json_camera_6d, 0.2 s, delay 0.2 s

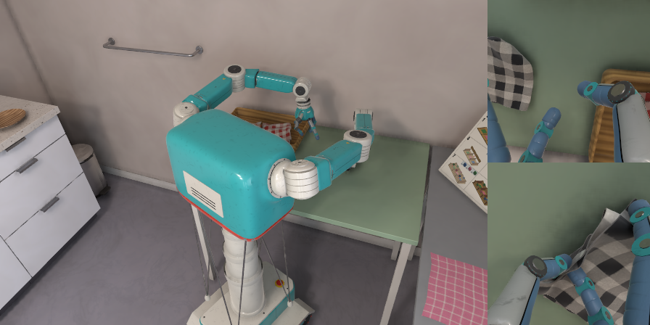R 512 -24 1666, 9 78 62, -76 -35 55, 0, tips 0 -5 123, 76 0 122, 0 7 121, -75 0 122. L 278 -138 1660, 17 82 55, -91 35 -24, 29, tips 0 21 123, 96 0 108, 0 -21 123, -92 0 112. Base. Camera 1095, -9 -78 -62
{"right": {"position": [0.512, -0.024, 1.666], "rotation": [-0.643, 0.523, -0.559, -0.760, -0.349, 0.548], "gripper": 0.000, "thumb": [0.000, -0.005, 0.123], "index": [0.076, 0.000, 0.122], "middle": [0.000, 0.007, 0.121], "ring": [-0.075, 0.000, 0.122]}, "left": {"position": [0.278, -0.138, 1.660], "rotation": [0.387, 0.462, -0.798, -0.907, 0.347, -0.239], "gripper": 0.029, "thumb": [0.000, 0.021, 0.123], "index": [0.096, 0.000, 0.108], "middle": [0.000, -0.021, 0.123], "ring": [-0.092, 0.000, 0.112]}, "base": [0.000, 0.000, 0.000]}

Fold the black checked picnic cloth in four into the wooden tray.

{"right": {"position": [0.512, -0.023, 1.666], "rotation": [-0.644, 0.523, -0.559, -0.760, -0.349, 0.549], "gripper": 0.000, "thumb": [0.000, 0.012, 0.111], "index": [0.075, 0.000, 0.121], "middle": [0.000, -0.015, 0.106], "ring": [-0.075, 0.000, 0.122]}, "left": {"position": [0.290, -0.133, 1.661], "rotation": [0.215, 0.519, -0.827, -0.960, 0.265, -0.084], "gripper": 0.029, "thumb": [0.000, 0.021, 0.123], "index": [0.096, 0.000, 0.108], "middle": [0.000, -0.021, 0.124], "ring": [-0.096, 0.000, 0.108]}, "base": [0.000, 0.000, 0.000]}
